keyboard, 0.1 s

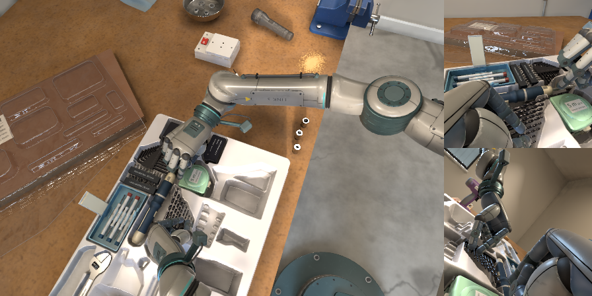R -108 634 244, -36 79 -49, -45 -61 -65, 0, tips 22 45 80, 18 51 120, 6 37 87, -8 32 78, -19 32 71. L -99 657 138, 33 78 53, 92 -13 -38, 0, tips 15 -38 122, 17 -56 121, 7 -32 70, -7 -29 64, -17 -31 56. Camera 738, -2 90 44, 100 2 0

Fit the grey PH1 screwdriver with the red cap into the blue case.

R> d2 r6 w1 i1 L> f2 k1 j1
